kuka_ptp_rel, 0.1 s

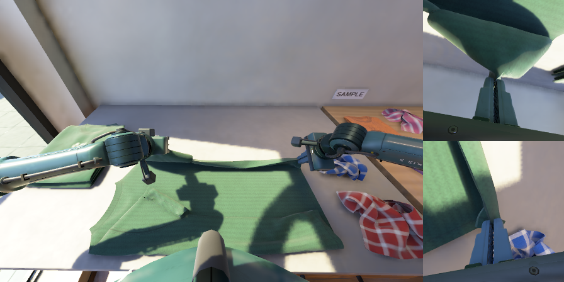R joints 86 68 -103 110 -120 56 -37, 507 -327 865, 47 0 -88, 88 -1 47, 4. L joints 68 51 -80 126 25 -79 77, 512 176 941, 78 0 -62, 0 100 0, 3. Torso joints 365. Base. Head 0 41. Camera 113 0 1301, 75 0 -66, 0 -100 0

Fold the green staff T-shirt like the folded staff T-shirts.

R: PTP_REL {A1 -0.86, A2 1.35, A3 -0.14, A4 2.07, A5 -3.67, A6 -1.06, A7 2.45}
R: GRIP(5.9)
L: PTP_REL {A1 -1.22, A2 0.78, A3 -0.37, A4 2.35, A5 -1.53, A6 -1.15, A7 1.11}
L: GRIP(4.5)
